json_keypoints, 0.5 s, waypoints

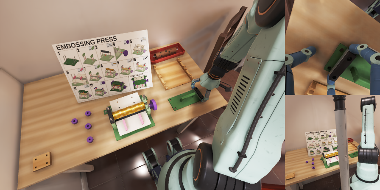R 267 -259 18, 0 -1 -100, 0 100 -1, 79, tips 0 -46 147, 44 21 147, -43 20 147. Base. Head -22 60. Camera 39 185 642, 46 -19 -87, -37 -93 0
{"arm": {"points": [267.5, -258.2, 137.7, 267.3, -308.6, 18.1, 267.6, -209.6, 17.3], "thumb": [0.0, -46.0, 146.6], "index": [43.9, 20.9, 146.9], "middle": [-43.4, 20.4, 146.8]}, "base": [0.0, 0.0, 0.000], "head": [-0.383, 1.048]}

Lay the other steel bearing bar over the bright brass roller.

{"arm": {"points": [267.4, -258.3, 168.6, 267.1, -301.2, 48.9, 267.5, -217.2, 48.3], "thumb": [0.0, -45.8, 146.5], "index": [32.5, 18.5, 145.8], "middle": [-32.8, 18.8, 145.6]}, "base": [-0.1, 0.0, 0.000], "head": [-0.382, 1.046]}
